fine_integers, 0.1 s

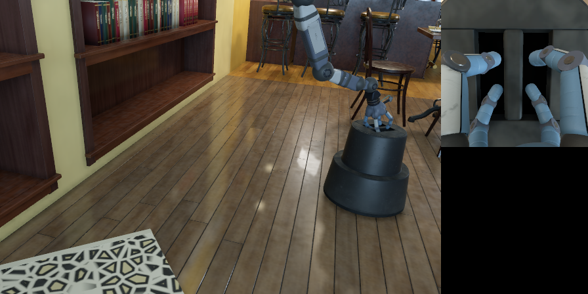R 9 517 403, -3 47 -88, 74 -58 -33, 53, tips 0 -35 146, 36 0 146, 0 35 146, -36 0 146. Base. Camera 1432 -777 1023, -87 28 -41, 29 96 5
925,51678,40252,-24412,-10997,-2336,5311,0,-3455,14636,3601,1,14611,0,3455,14633,-3598,0,14611,0,0,0

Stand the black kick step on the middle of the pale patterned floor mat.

864,52384,38153,-24399,-10996,-2351,4595,0,-3055,14636,3201,1,14611,0,3055,14633,-3198,0,14611,-1,2,0
